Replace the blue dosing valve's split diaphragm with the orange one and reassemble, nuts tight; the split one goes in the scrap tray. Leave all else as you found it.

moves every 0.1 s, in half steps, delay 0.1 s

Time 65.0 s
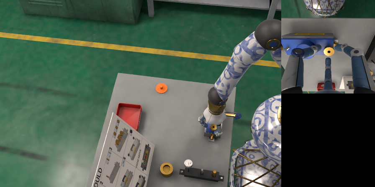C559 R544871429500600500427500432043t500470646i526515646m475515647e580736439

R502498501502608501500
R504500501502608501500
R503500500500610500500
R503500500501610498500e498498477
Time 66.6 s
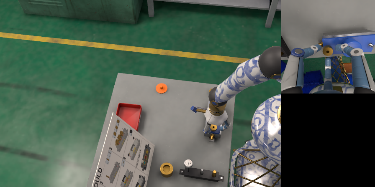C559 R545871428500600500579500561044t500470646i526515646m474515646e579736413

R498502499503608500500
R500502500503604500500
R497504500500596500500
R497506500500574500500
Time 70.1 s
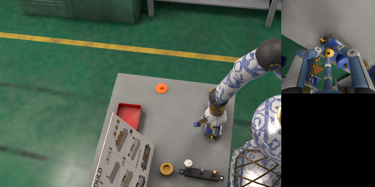C559 R545872428500600500494500600023t500481646i519510646m484509646e578736421

R499500504498384499500
R499500504498384499500
R499500504498386499500
R497502503498386499500i489493494m509498496
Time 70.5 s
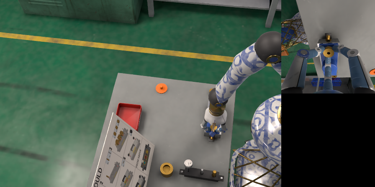C559 R545872429500600500422500562023t500481646i519511647m484508646e579735427

R497500503498386499500
R497500503498386499500
R496500502497386500500
R497500500497386500500
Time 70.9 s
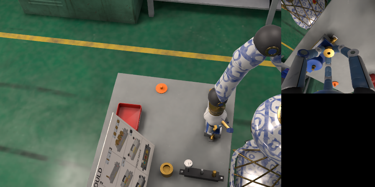C559 R545872429500600500401500484023t500482646i519511646m484510646e579736434

R497500500500386500500
R498500499500386500500
R498500499498386499500
R498500499498386499500
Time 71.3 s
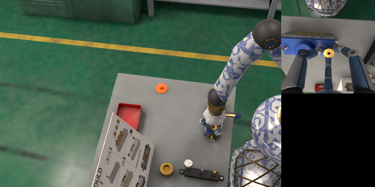C559 R544872429500600500446500416023t500482646i519511646m484510646e579737441

R500500497499386502500
R500500497499386502500
R503500497498386499500
R503500497498388499500
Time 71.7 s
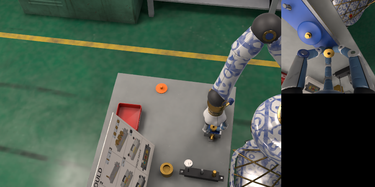C559 R544872428500600500526500403023t500482646i519511646m484510646e580739449

R504500498498388499500
R504500498499386502500e505520546
R506500500499398502500
R504500501498420499500
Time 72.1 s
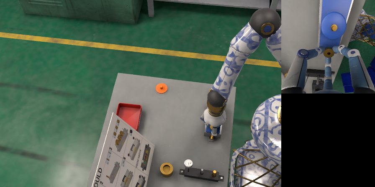C559 R544872428500600500589500454023t500482646i518511646m484509646e580743458

R504500501500448497500
R504500501500476500500
hold
hold
